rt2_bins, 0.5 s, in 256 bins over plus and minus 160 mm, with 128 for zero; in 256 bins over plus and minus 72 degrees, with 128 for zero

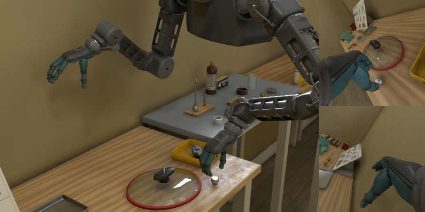R 522 -172 1144, 34 -1 -94, 94 0 34, 96, tips 15 -12 123, 21 106 124, 4 106 125, -13 107 122. L 148 159 866, 0 -1 -100, -100 1 0, 51, tips 15 -14 125, 21 -80 125, 4 -80 125, -13 -80 122. Base. Camera 995 1214 1622, -48 -80 -37, -86 52 0

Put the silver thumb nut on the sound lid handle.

0 128 128 128 128 128 128 0 128 128 128 128 128 128 128 128 128 128 128 128 126 129 127 129 128 130 119 128 128 128 128 128 128 128 128 128 128 128 128 128 128 128
